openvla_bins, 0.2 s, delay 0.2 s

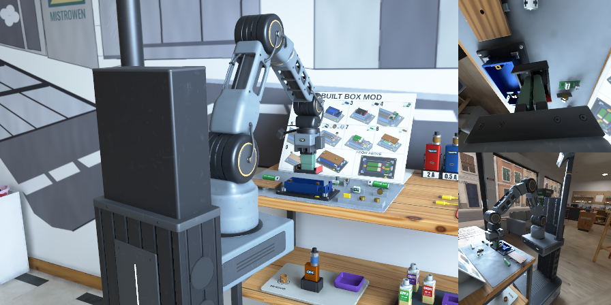R 240 42 1464, 3 99 15, 51 -15 85, 3. Base. Camera 1281, -3 -98 -21

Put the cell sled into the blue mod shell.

125 132 119 125 128 129 0 128 128 128
